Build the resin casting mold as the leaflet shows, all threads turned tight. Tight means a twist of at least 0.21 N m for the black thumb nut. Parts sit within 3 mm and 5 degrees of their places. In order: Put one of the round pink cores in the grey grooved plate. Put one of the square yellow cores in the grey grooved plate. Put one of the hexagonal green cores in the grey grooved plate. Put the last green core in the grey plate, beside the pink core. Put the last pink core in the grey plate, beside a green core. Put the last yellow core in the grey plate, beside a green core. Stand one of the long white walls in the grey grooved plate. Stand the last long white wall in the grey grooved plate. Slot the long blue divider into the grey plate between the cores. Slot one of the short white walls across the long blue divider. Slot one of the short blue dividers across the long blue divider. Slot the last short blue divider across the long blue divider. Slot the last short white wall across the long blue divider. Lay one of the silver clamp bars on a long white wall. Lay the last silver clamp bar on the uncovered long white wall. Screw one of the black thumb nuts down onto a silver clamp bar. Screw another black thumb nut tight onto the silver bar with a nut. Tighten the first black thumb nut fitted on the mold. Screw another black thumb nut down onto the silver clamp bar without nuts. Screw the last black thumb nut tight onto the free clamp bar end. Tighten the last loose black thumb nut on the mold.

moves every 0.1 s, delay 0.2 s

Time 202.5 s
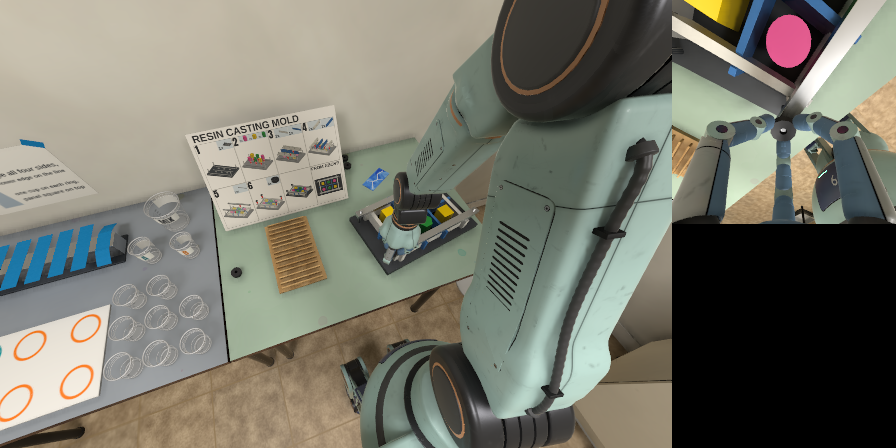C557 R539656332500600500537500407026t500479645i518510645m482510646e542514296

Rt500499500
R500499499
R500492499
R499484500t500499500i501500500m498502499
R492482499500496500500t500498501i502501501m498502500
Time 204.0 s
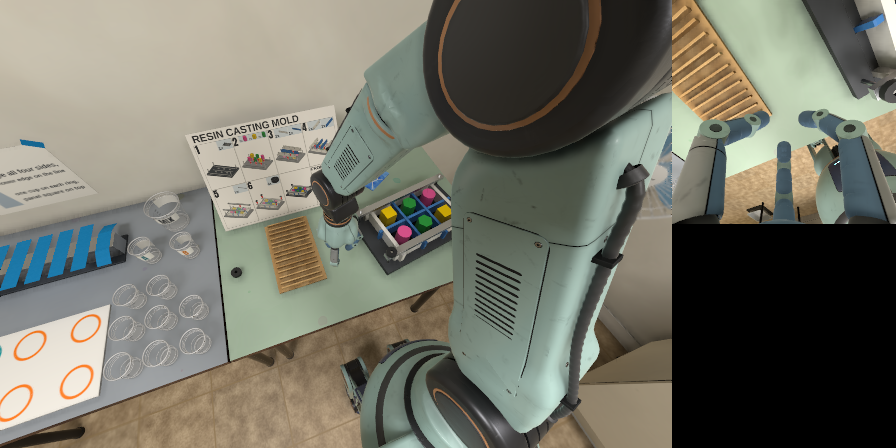C557 R495648329501600500583499444039t500472647i524514646m476514646e525515290

R439501495500474501500
R440501495499475501500
R441502496499475501500
R440508496500475502500
R441516495500475502500
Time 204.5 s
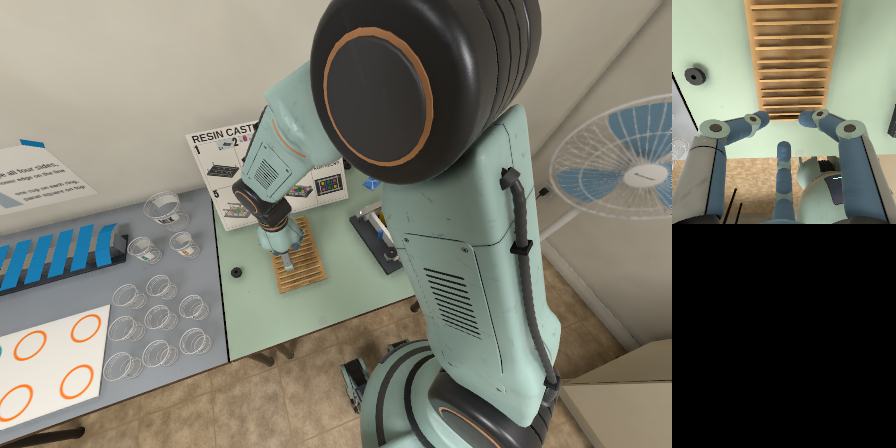C557 R462648326501600500599499489039t500472647i524514646m476514646e508523292

R445529495500477501500
R451539496500479501500
R465536497500485501500
R481525499500492501500
R493512500
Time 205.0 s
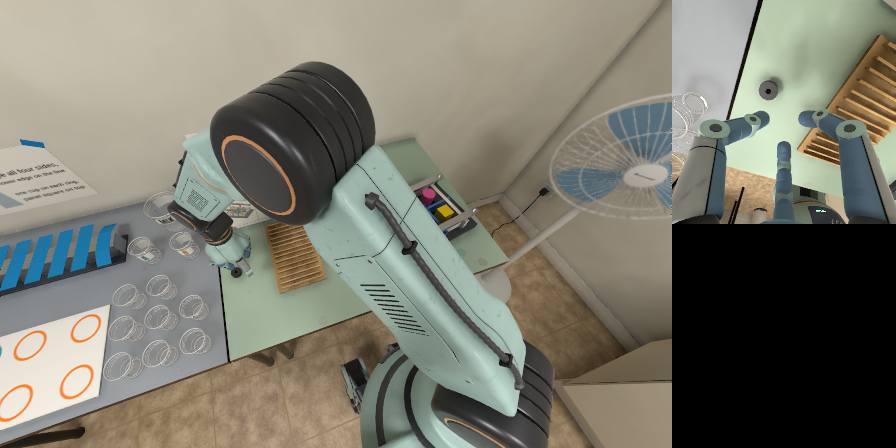C557 R433662323501600500595499532039t500472647i524514646m476514646e488541294

R499504500500499501500
hold
R500500501
hold
hold
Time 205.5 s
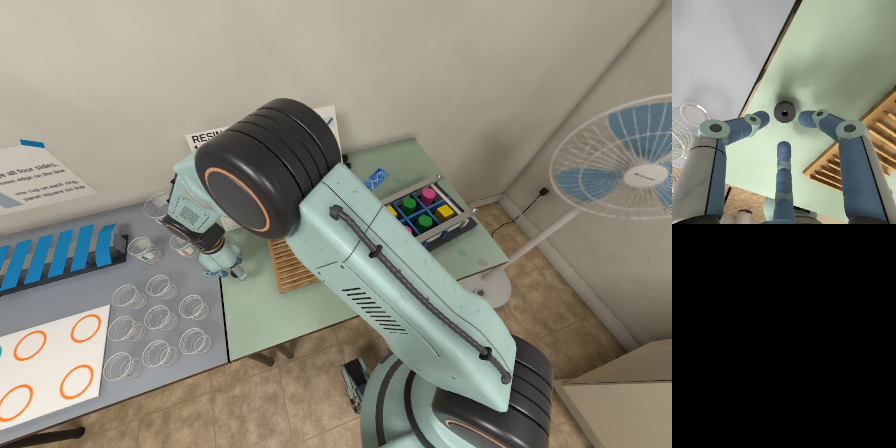C557 R430666323500600500593500536039t500472647i524514646m476514646e486544295

hold
R497502503
R495505505
R496511504
R498514502
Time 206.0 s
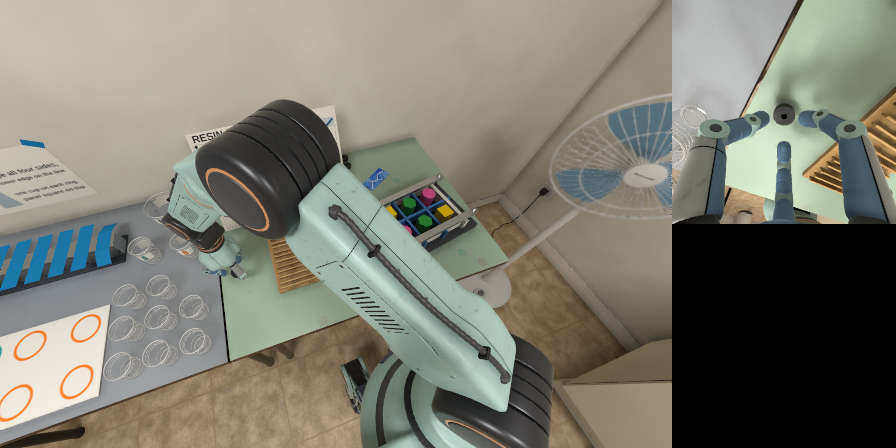C557 R429667324500600500593500536039t500472647i524514646m476514646e485545296

R499513501
R500509500
R500504500
hold
Rt500506500i495498500m505497500
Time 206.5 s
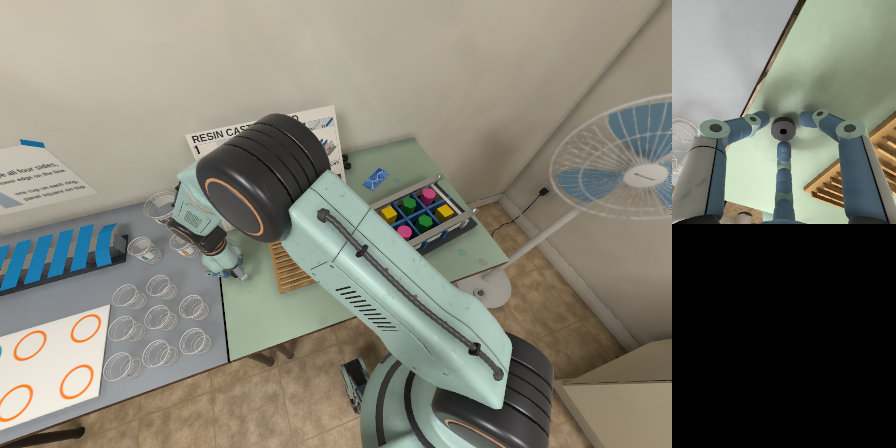C557 R428673325500600500593500536039t500472647i524514646m476514646e483549297

Rt500502500i499499500m501499500
Rt500507498i492495497m508495497
Rt500505500i496498500m504498500
hold
Rt500498500i502501501m498501501
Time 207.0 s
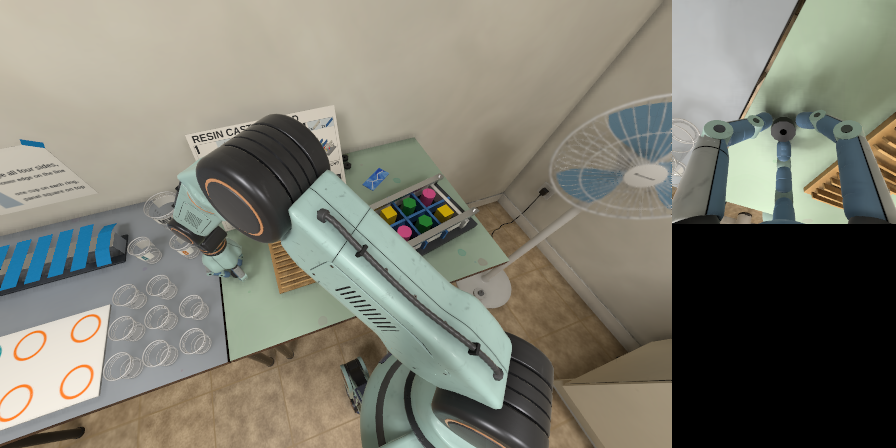C557 R428673325500600500593500536027t500478646i519511645m481511645e483549297

Rt500504498i494496497m506496497
Rt500510495i486492492m514491492
Rt500516493i480489489m520488489
Ri482490490m518490490
Ri483491492
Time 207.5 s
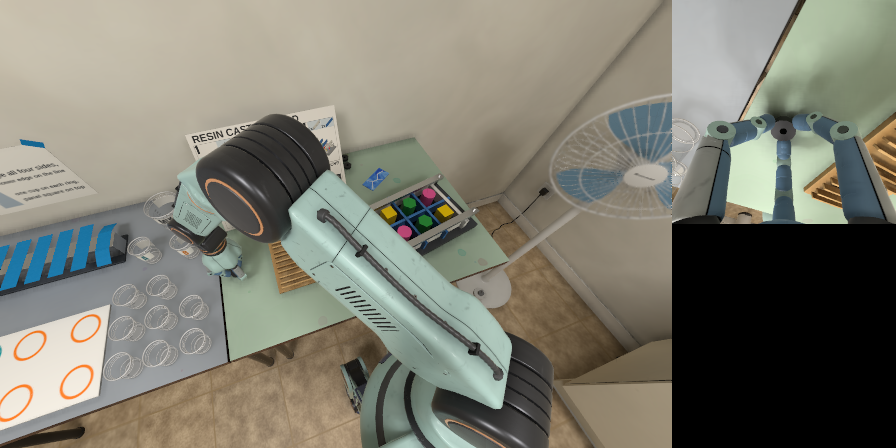C557 R428673325500600500593500536023t500480645i517509645m483510645e483549297

hold
hold
R500493500
R502484500
R508470502500496501500
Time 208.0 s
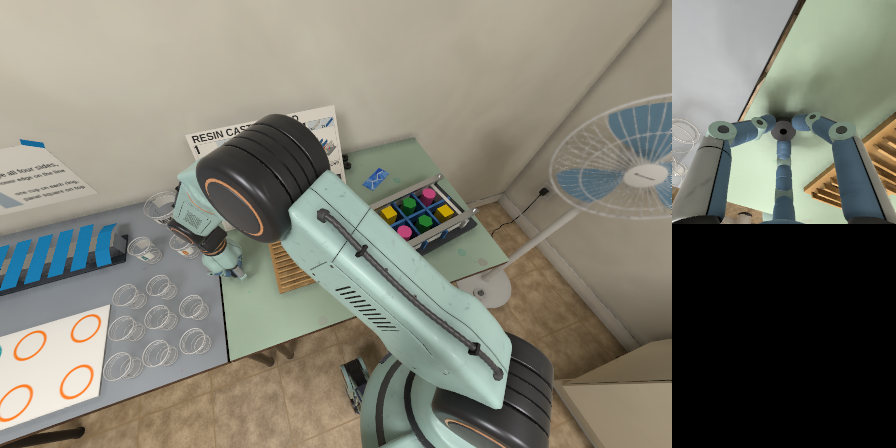C557 R428672325500600500593500536023t500481645i517509645m483510645e483548297

R517458504500490500500
R531452508500483500500
R543453511500476500500
R550462513500472500500
R553475513500471499500
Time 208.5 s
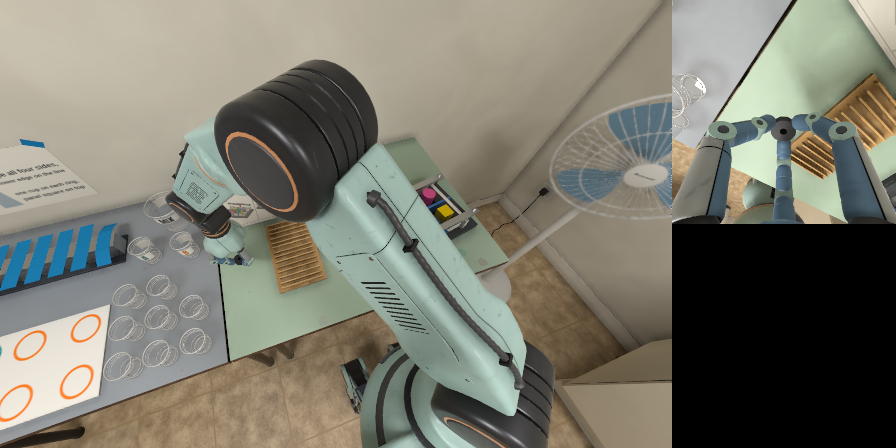C557 R441650328499600501581500558023t500481645i517509645m483510645e498531294

R554487514500470499500
R553496514500469499500
R554500513501469499500
R554500513501470499500
R553500513500470499500
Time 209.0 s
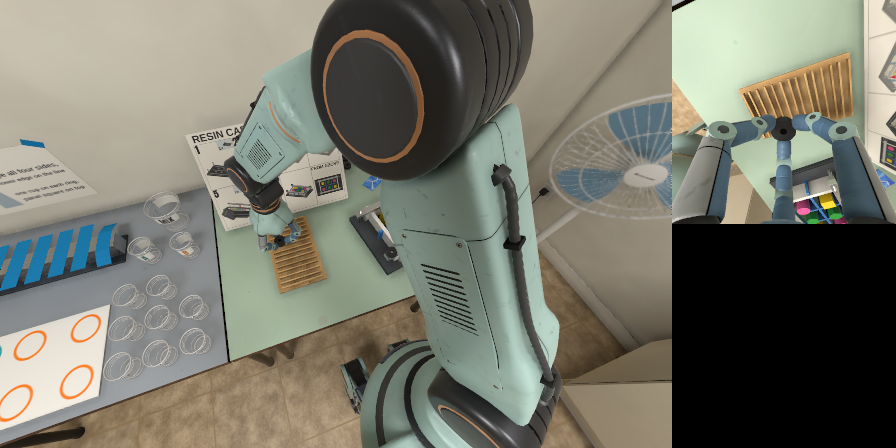C557 R470643335499600501537499593023t500481645i517509645m483510645e516519292

R553500513500470499500
R553500514501470499500
R552500513501469498500
R553501513501469498500
R553500514501470499500
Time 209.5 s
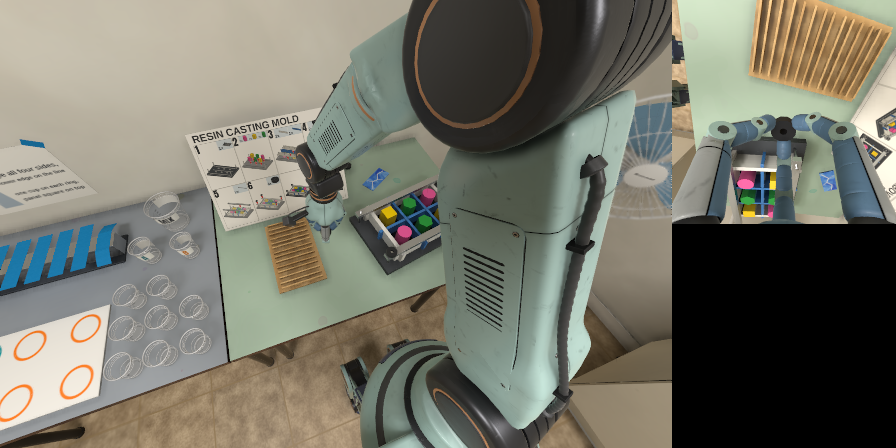C557 R499643342500600502481498598023t500481645i517509645m483510645e529515292

R553500514500470499500
R553500513500469498500
R553500514501469498500
R553500514501469498500
R552501514501470498500
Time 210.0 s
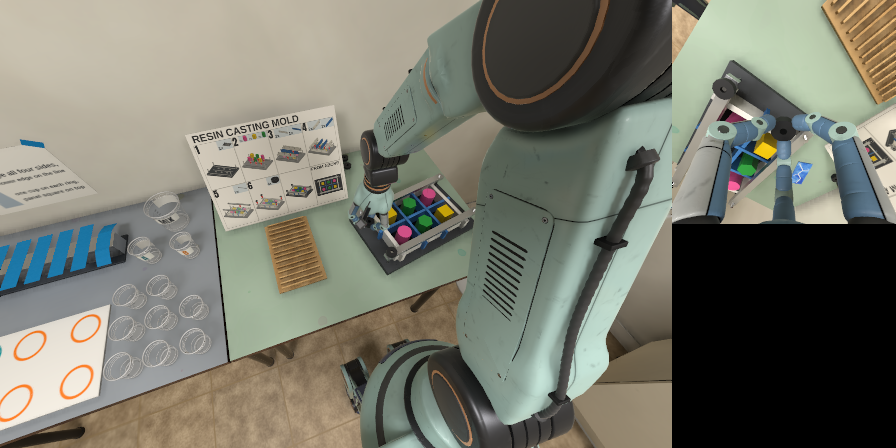C557 R529643350500600503430498572023t500481645i517509645m483510645e539513294

R553501514501470498500
R553500514500470498500
R553500514500469498500
R553500514501470499500
R553500515501470498500
